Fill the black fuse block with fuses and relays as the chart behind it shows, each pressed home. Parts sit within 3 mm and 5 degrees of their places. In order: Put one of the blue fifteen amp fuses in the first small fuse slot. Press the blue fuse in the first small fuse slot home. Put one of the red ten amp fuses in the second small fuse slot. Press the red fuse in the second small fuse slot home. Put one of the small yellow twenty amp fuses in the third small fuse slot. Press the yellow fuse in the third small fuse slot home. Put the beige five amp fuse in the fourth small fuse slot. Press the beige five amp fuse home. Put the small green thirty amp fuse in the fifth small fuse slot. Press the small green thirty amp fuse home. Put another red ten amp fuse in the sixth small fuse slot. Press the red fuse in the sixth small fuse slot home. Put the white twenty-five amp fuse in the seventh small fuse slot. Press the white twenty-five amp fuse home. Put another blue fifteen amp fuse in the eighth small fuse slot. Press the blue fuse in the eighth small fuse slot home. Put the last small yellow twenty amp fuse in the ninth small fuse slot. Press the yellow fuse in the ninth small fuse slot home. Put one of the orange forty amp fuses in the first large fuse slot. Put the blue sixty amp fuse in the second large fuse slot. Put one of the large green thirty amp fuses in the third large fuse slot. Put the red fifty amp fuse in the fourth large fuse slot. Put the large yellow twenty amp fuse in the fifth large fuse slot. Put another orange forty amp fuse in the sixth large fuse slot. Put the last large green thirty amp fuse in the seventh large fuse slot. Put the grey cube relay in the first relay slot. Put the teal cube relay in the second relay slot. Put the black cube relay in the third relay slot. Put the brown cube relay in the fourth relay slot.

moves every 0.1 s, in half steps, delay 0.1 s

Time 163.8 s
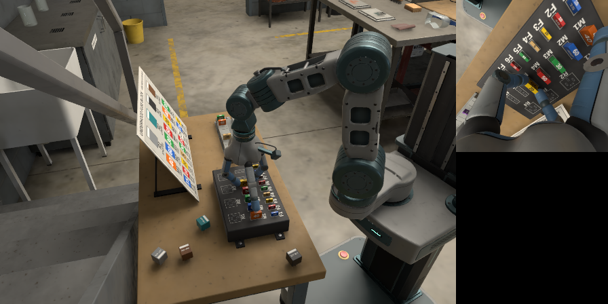C538 R505669431500600500402500480023t500478657i626500636m500521656r376500638e564570407

R497482514
R494466531t500497500
R487468564t500497500i499500501m500502500
R479482594m500503501r499500500
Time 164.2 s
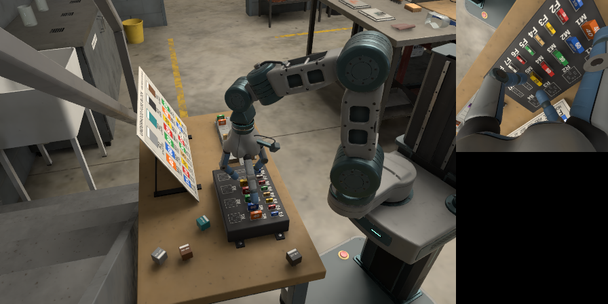C538 R504665434500600500402500480031t500474657i626500636m500525656r377500638e564570408

R475494610t500498500i499500502m500503501
R477498612
R479500608i499500501m500502501
R477500609
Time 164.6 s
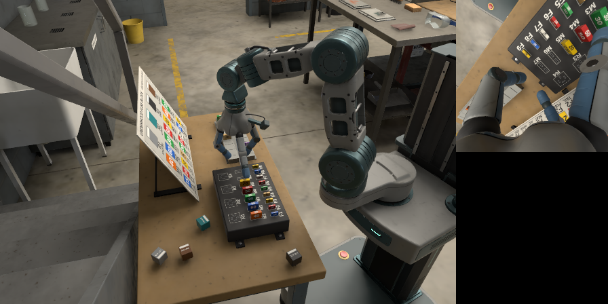C538 R499662459500600499402500480036t500472657i625500637m500528657r376500638e555571419

R475500610
R478500611
R478502611
R477502609
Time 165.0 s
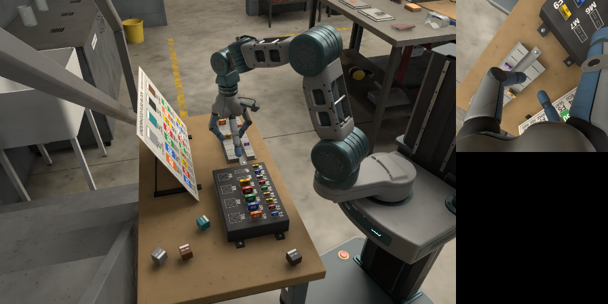C538 R495662480500600499402500480038t500472657i624500638m500529657r376500638e546574436

R477500609e463534578
R478500611
R477504609
R478510607
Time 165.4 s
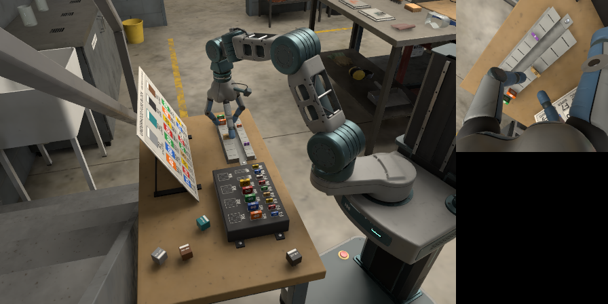C538 R489662507500600499402500480038t500472657i624500638m500529657r376500638e538581453

R483524589
R486536565
R492542534
R497540509
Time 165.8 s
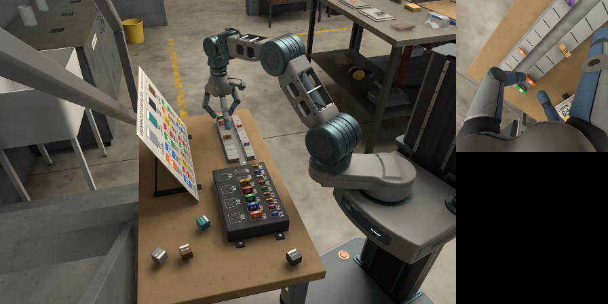C538 R486667523500600499402500480038t500472657i624500638m500529657r376500638e533590470

R502532499
R501526497
R500516500
hold
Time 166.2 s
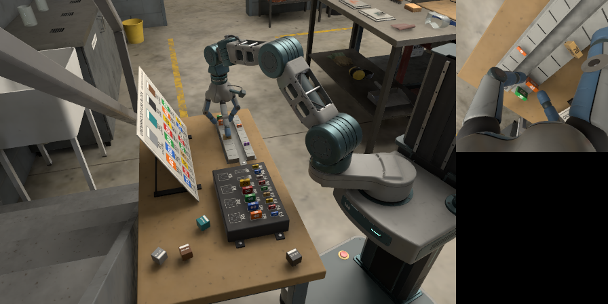C538 R486675525500600500402500480038t500472657i624500638m500529657r376500638e532593472

hold
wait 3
Rt500504500m500495500
hold
Rm500495500
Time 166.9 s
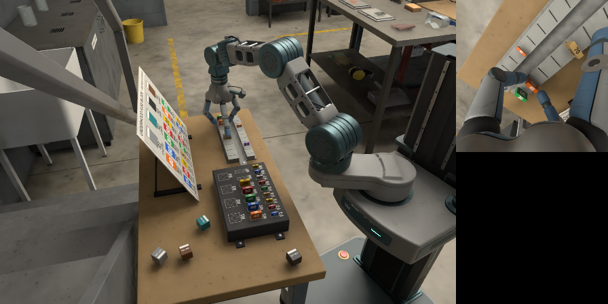C538 R486675525500600500402500480036t500472657i624500638m500528658r376500638e532593472

Rt500504501m500495500
Rt500504501
Rt500503499i499500501m500493498
Rt500508495i495500504m500486493r504500503
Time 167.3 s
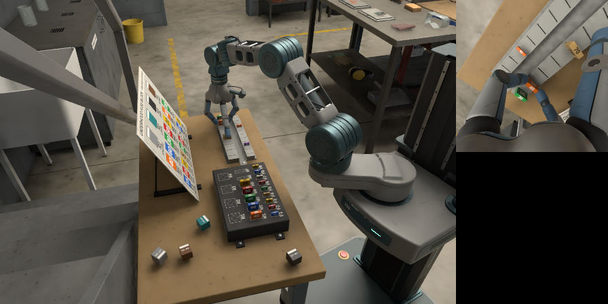C538 R486675525500600500402500480026t500477658i624500638m500523658r376500638e532593472

Rt500509494i493500506m500483491r507500506
Rt500508496m500487493
Rt500510496i493500505m500484492r507500505
Rt500512495i493500505m500482491r507500505
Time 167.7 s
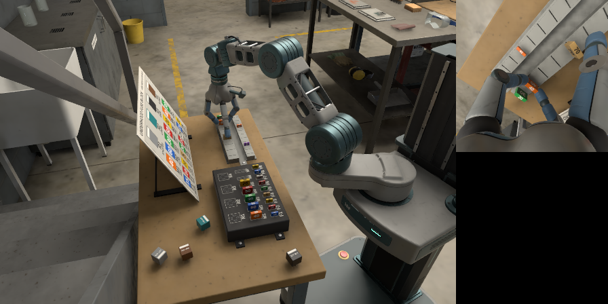C538 R486675525500600500402500480023t500478656i619500643m500520657r381500643e532593472

Ri493500505m500481490r507500505
Rt500512494i493500505r507500505
R500492500t500518490i493500505m500472483r507500505
R500476500t500522488i493500504m500467479r507500504
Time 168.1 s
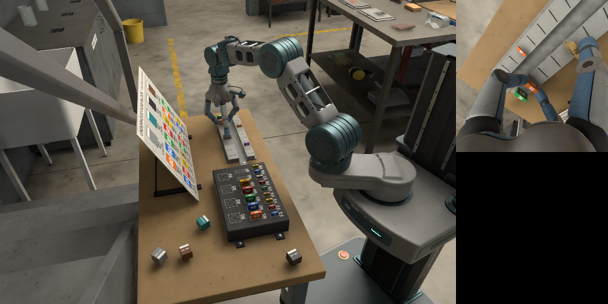C538 R486675524500600500402500480023t500478656i610500649m500520657r390500649e532593472

R501454494i493500504m500467478r507500504
R503436483i492500504r506500503
R508438458i493500504r506500503
R516458427r506500503
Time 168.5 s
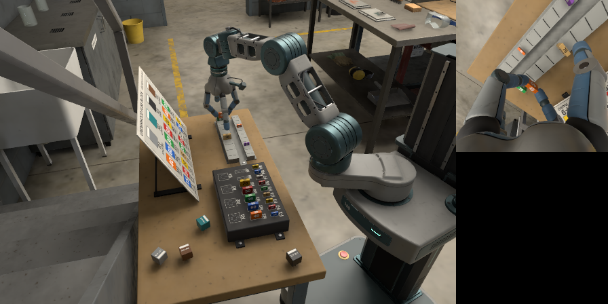C538 R486664522499600500402499480022t500479656i602500654m500520657r398500653e533590469

R520478405
R520490397
R520498397
R522500396
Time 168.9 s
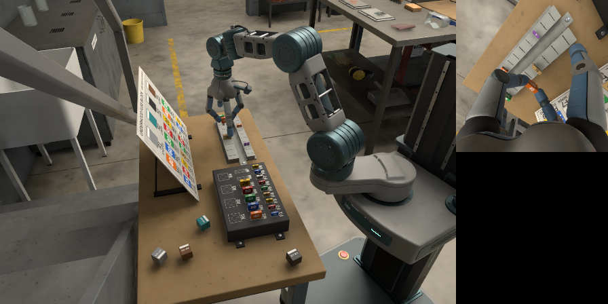C538 R490660502499600500402499480022t500479656i598500656m500520656r402500656e539580453

R522500396
R522500396
R521500399
R521498399
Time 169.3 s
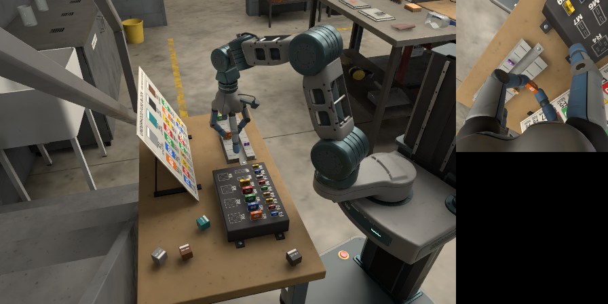C538 R495661480499600500402499480022t500479656i598500656m500520656r403500656e546574436

R522498396
R522500396
R521500399
R521500402
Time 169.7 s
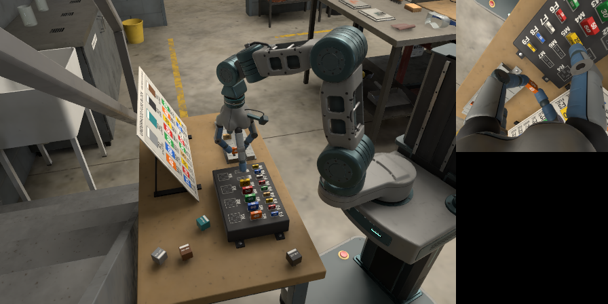C538 R499660457499600500402499480022t500479656i598500656m500520656r403500656e555571421

R519504413e532496447
R515508432
R510512457
R503514483
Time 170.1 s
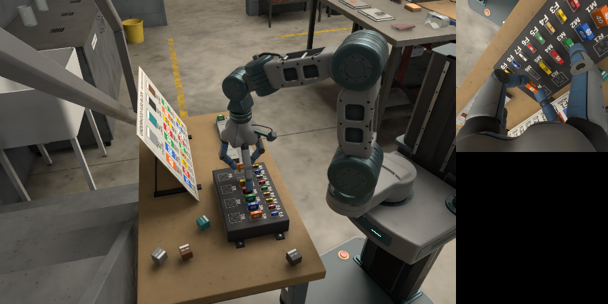C538 R503662440499600500402499480022t500479656i598500656m500520656r403500656e562570410

R499510496
hold
hold
hold
Rt500520491i509500495m500466478r492500496
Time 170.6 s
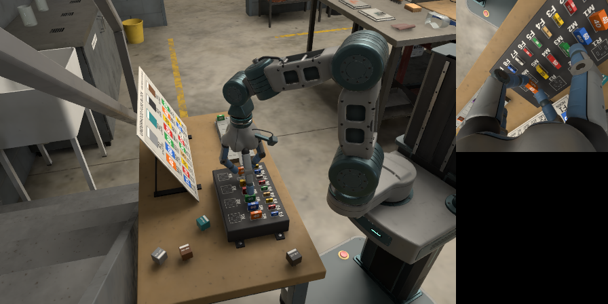C538 R503663439500600500402500480022t500479656i598500656m500520656r403500656e563570409

Ri513500492r486500492
Rt500520490i514500492r486500492
Ri514500491m500468478r487500491
Ri513500490r488500491
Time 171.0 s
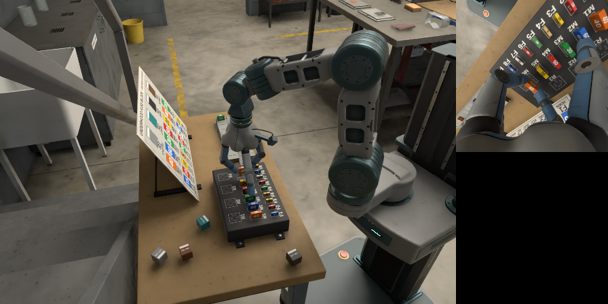C538 R503663439500600500402500480022t500478657i611500649m500519656r390500649e563570409

Ri509500493m500468479r489500492
Ri507500494r489500491
Ri507500494r492500493
hold
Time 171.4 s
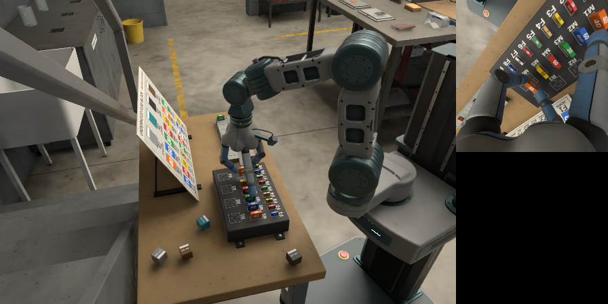C538 R503663439500600500402500480022t500477657i622500640m500519656r377500639e563570409

hold
R499506498
R497510499
hold
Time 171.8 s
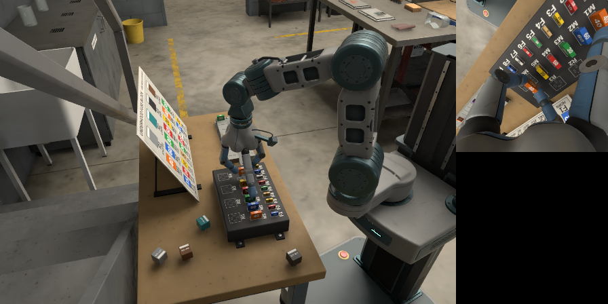C538 R503664439500600500402500480022t500477657i626500636m500519656r374500636e562570409

hold
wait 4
R499500498
R499502498
R500506500
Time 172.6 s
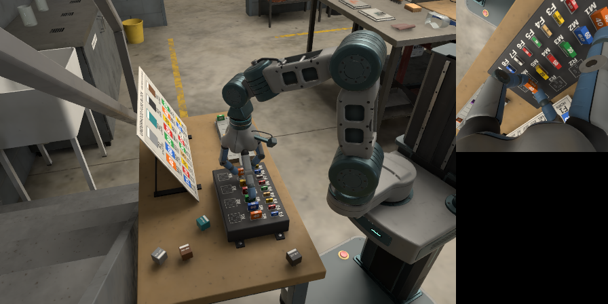C538 R503665439500600500402500480022t500477657i626500636m500519656r374500636e562570410

R502510499
R500514500
R500514500
R502516499
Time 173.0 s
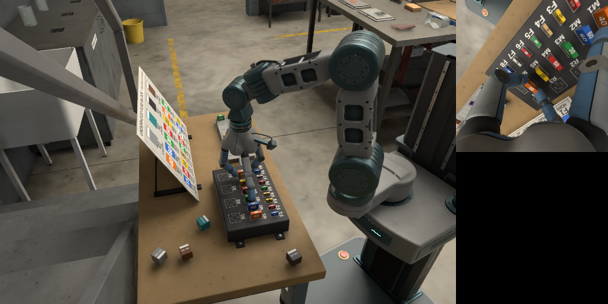C538 R502667439500600500402500480022t500477657i626500636m500519656r374500636e561570410

R502516499
R503518501500500500500
R503518501
R502516499
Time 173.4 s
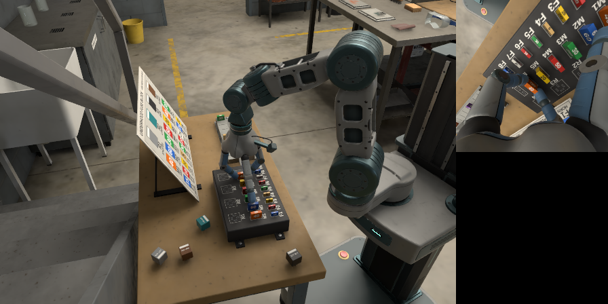C538 R502669439499600500402499480022t500477657i626500636m500519656r374500636e560570410

hold
hold
R502506499t500511495i501500498m500483491r499500499
R502502499t500501500i500500499m500501500r500500499
R502502499t500498500i500500501m500502500r500500501
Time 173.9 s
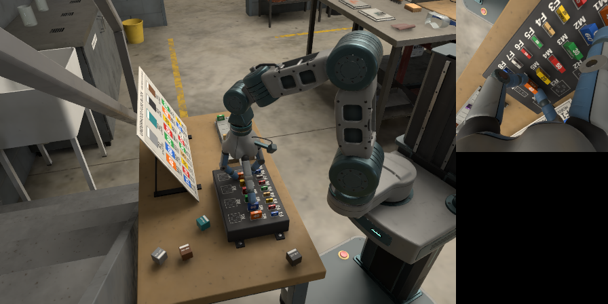C538 R503669439499600500402499480022t500477657i626500636m500519656r374500636e560570410

R501496502t500496500m500504500
R496480512t500495500m500503500
R493464529t500497500
R487466564m500503500
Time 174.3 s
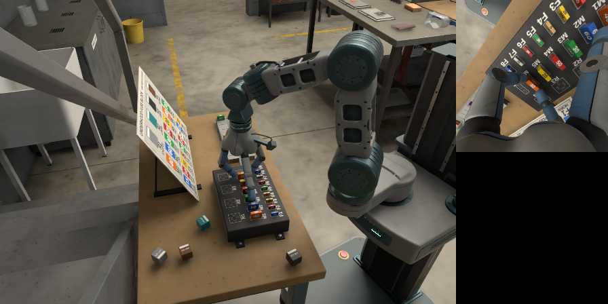C538 R502666441499600500402499480032t500472657i626500636m500523656r374500636e561570411

R481480594i499500501m500504501r501500501
R477492609t500499500m500504501
R477498612i499500501m500503501r501500501
R478500611i499500501r501500501
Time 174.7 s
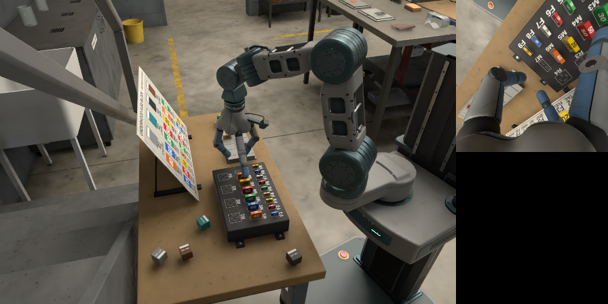C538 R498662461500600500402500480036t500471657i625500637m500527657r375500637e555571420

R478502611
R478500611m500501500
R477500612
R478500611
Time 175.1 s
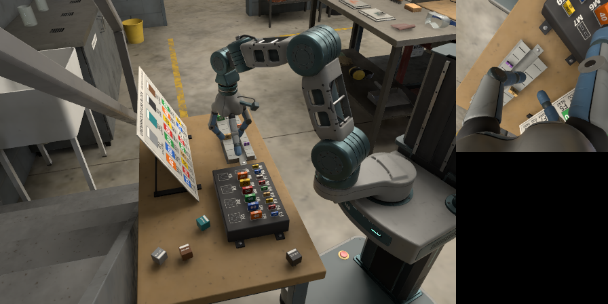C538 R494662485500600500402500480038t500471657i625500638m500528657r375500638e546575436

R478500611
R477500609
R477502609
R478504611
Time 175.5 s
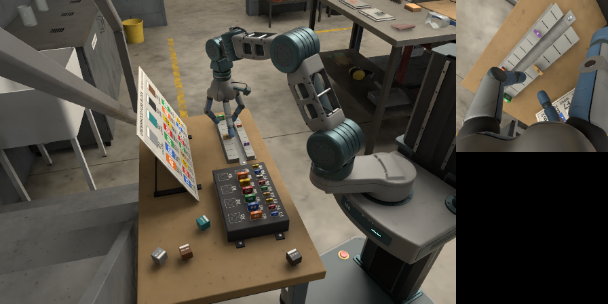C538 R489662509500600499402500480038t500471657i624500638m500529657r376500638e538581455

R479508608
R482524592
R485538568
R492542534
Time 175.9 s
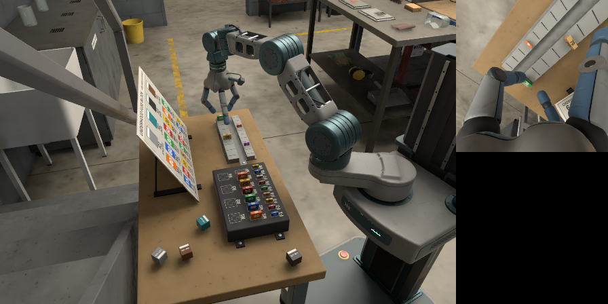C538 R485666530500600499402500480038t500471657i624500638m500529657r375500638e532592474

R497538509
R499532498
R499526498502500499500
R500516500
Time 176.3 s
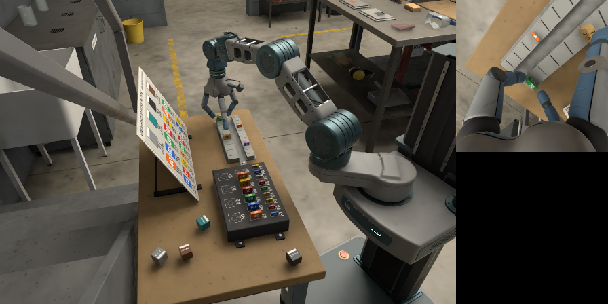C538 R484673533500600500402500480038t500471657i624500638m500529657r376500638e531596479

R499506498500500500500
hold
hold
hold
hold
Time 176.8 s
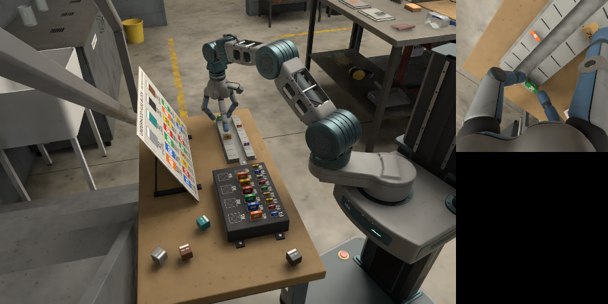C538 R484675533500600500402500480038t500471657i624500638m500529657r376500638e530597479

hold
Rt500505500m500496500
hold
Rt500505500m500496500
Rt500505500m500496500
Rm500496500
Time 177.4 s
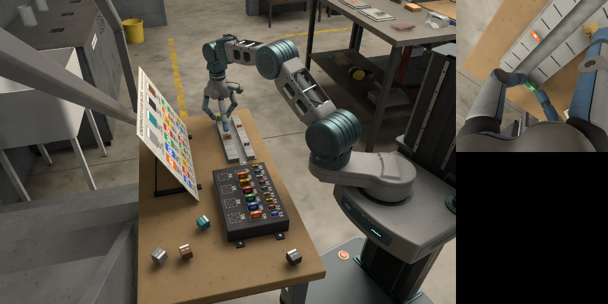C538 R484675533500600500402500480029t500476657i624500638m500525657r376500638e530597479

Rt500503498i499500501m500495498r501500501
Rt500508496i496500503m500487494r504500503
Rt500512494i493500506m500480490r507500506
Rt500512494
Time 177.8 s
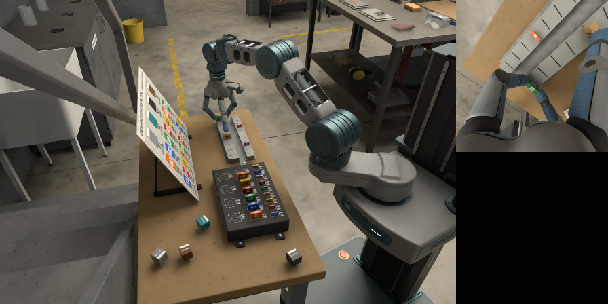C538 R484675533500600500402500480025t500478657i623500639m500523657r377500639e530597479

Ri493500505r507500505
Rt500512494i493500505m500481490r507500505
Ri493500505r507500505
Ri493500505r507500505
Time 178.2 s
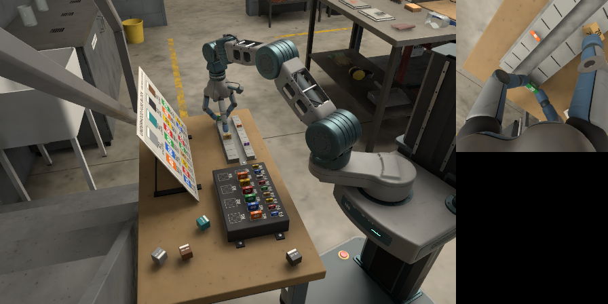C538 R484675533500600500402500480023t500479656i615500645m500522657r385500645e530597479

R500490500t500518490i493500505m500472483r507500505
R500476500t500521488i493500504m500467479r507500504
R503456493t500521488i493500504r507500504e504492488
R505436482i493500504m500466478r507500504
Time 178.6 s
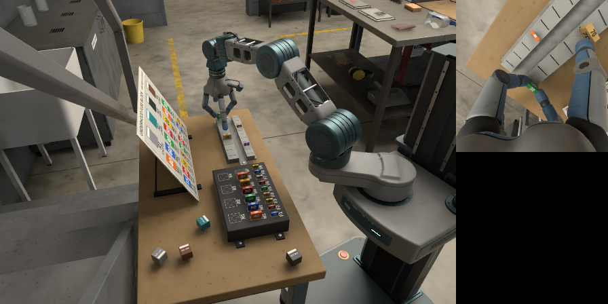C538 R484673533500600500402500480022t500480656i607500651m500522656r393500651e530596479

R507438457i493500504r508500504
R514458428
R520478405
R522490396
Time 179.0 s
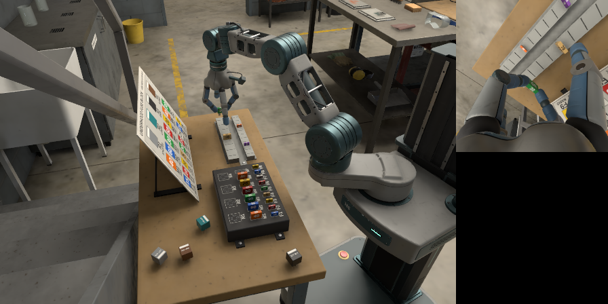C538 R486661521500600500402500480022t500480656i599500655m500522656r402500655e533589470

R522498396
R522500396
R522500396
R522500396
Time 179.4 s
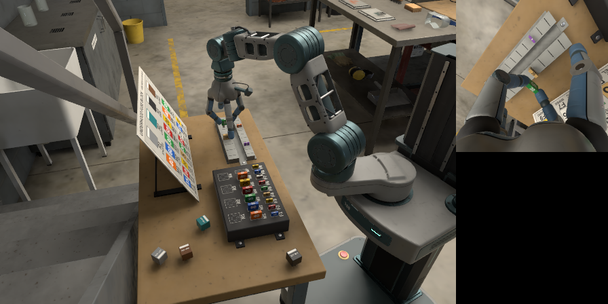C538 R491660499499600500402499480022t500480656i598500656m500522656r403500656e540580451

R520500397
R520498397
R522498396
R523500398
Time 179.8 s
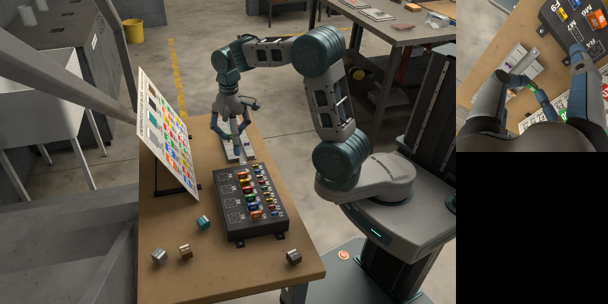C538 R495660476500600500402500480022t500480656i598500656m500522656r403500656e547574434

R521500399
R520500400
R519504413
R515508432
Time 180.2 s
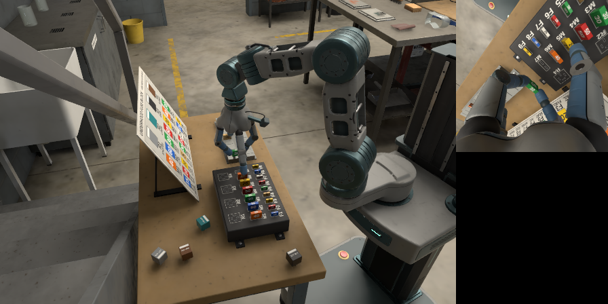C538 R500661455500600500402500480022t500480656i598500656m500522656r403500656e556571419

R508512458
R502512482
R499510496
R500506500
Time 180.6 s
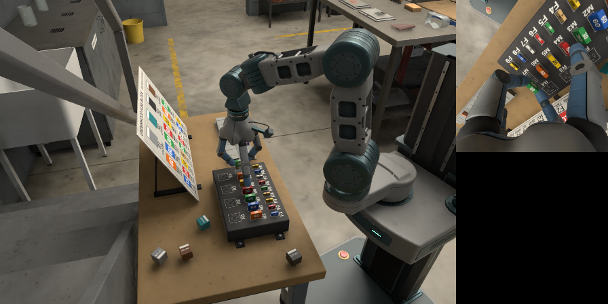C538 R501663447500600500402500480022t500480656i598500656m500522656r403500656e559570414

hold
hold
Rt500519491i508500495m500466477r492500496
Ri512500493r486500492
Ri514500492r486500492
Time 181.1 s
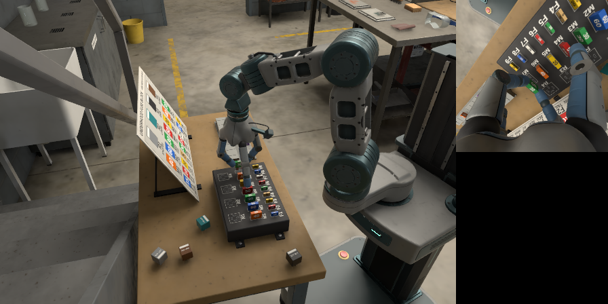C538 R501663447500600500402500480022t500480656i598500656m500522656r403500656e559570414

Ri514500491r486500491
Ri511500492m500467479r487500490
Rm500468479r489500491
Rt500521489i506500494r490500492
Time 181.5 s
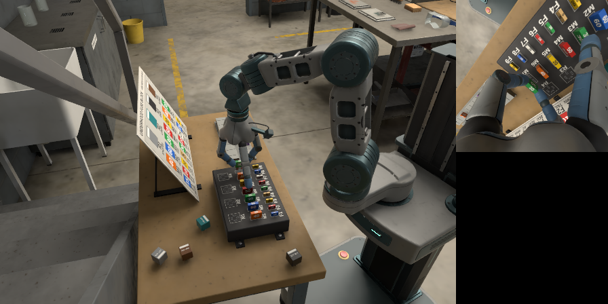C538 R501663447500600500402500480022t500479657i616500645m500520656r385500645e559570414

Ri507500494r493500494
hold
hold
R500504500
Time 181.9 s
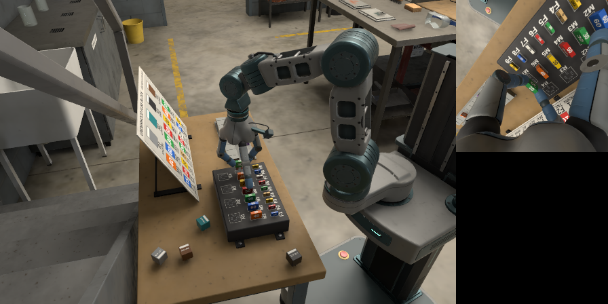C538 R501663447500600500402500480022t500479657i623500639m500520656r375500637e559570414

R502510499
R502512499
R500512500
R500512500
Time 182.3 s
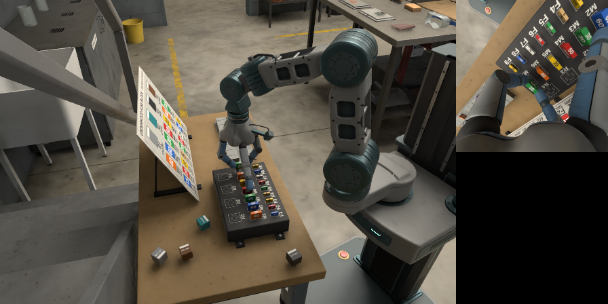C538 R501665447500600500402500480022t500479657i625500637m500520656r374500636e559570414

R500514500
R500516500
R500518500
R500520500
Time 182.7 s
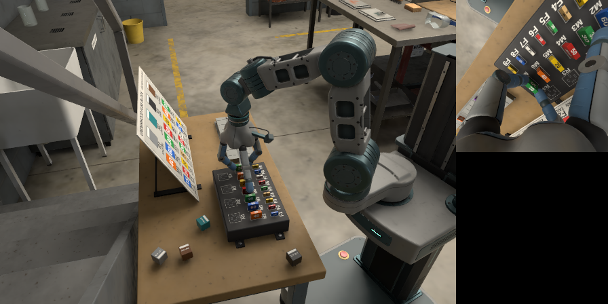C538 R501667447500600500402500480022t500479657i625500637m500520656r374500636e558571415

R500522500
hold
hold
R500508500t500516492i503500497m500475485r498500498
